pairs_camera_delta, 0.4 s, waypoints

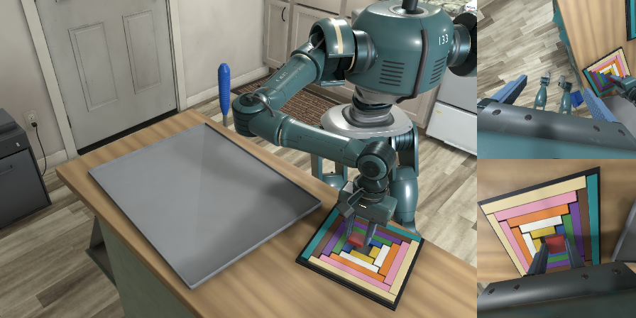R 270 170 934, 0 80 60, -82 -34 45, 33. L 598 -58 790, 0 81 59, -99 9 -12, 110. Base. Camera 1602, 0 -81 -59

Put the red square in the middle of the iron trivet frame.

R: position x=+14 y=+6 z=+0 rotation rx=-0.3 ry=-0.1 rz=-0.5 grip=-6 | L: position x=+0 y=+0 z=+0 | base forward=+0 left=+0 turn_left=+0.0
